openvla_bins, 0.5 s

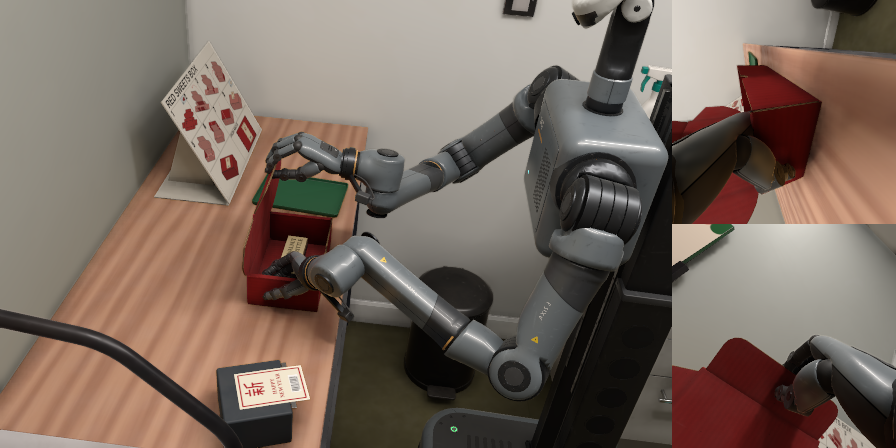R -123 -106 1344, -87 37 33, -49 -75 -43, 0, tips 16 40 122, 24 56 123, 6 54 124, -13 56 121. L -131 137 1372, -81 45 38, -14 48 -87, 3, tips 16 -34 123, 24 -55 124, 6 -53 124, -13 -52 121. Base. Camera 931, 6 -82 -56

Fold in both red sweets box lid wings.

138 150 141 135 99 174 0 128 126 130 128 128 128 128 127 127 128 128 128 128 128 128 128 128 128 0 128 128 128 128 128 128 128 128 128 128 128 128 128 128 128
